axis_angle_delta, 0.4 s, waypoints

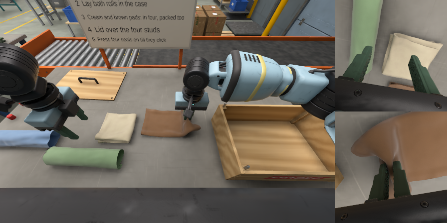R 481 -83 65, 0 -1 -100, 4 100 -1, 9. L 390 286 143, 1 0 -100, 100 -1 1, 60. Base. Head 0 53. Camera 197 0 479, 60 0 -80, 0 -100 0

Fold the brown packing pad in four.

right position: 0.2 2.7 2.0; rotation: -1.00 0.03 -0.01 2.3; gripper: 0.7
left position: 0.0 0.0 0.0
base: 0.0 0.0 0.0
